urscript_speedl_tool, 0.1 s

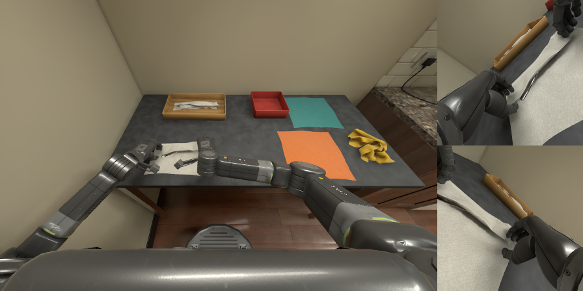R -68 567 404, 0 94 35, -17 -34 92, 26, tips 15 26 124, 21 67 125, 4 67 125, -12 68 121, -28 69 109. L -285 568 388, 0 94 34, -17 34 -93, 26, tips 15 -26 124, 21 -67 125, 4 -67 125, -12 -68 122, -28 -70 109. Base. Head 0 53. Camera 593, 0 80 60, 100 0 0

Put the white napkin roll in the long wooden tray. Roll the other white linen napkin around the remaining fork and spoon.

speedl(in_tool([-0.003, 0.013, -0.043, 0.18, 0.02, 0.00]), a=5) # right
rq_move(162) # right
set_thumb([0.000, -0.026, 0.000]) # right
set_index([0.000, 0.020, 0.000]) # right
set_middle([0.000, 0.025, 0.000]) # right
set_ring([0.000, 0.020, 0.000]) # right
set_little([-0.001, 0.025, 0.000]) # right
speedl(in_tool([-0.001, -0.010, -0.049, -0.18, 0.00, 0.01]), a=5) # left
rq_move(162) # left
set_thumb([0.000, 0.026, 0.000]) # left
set_index([0.000, -0.020, 0.000]) # left
set_middle([0.000, -0.025, 0.000]) # left
set_ring([0.000, -0.025, 0.000]) # left
set_little([0.000, -0.025, 0.000]) # left
set_base([0.000, 0.000, 0.00])
set_head([0.00, 0.00])
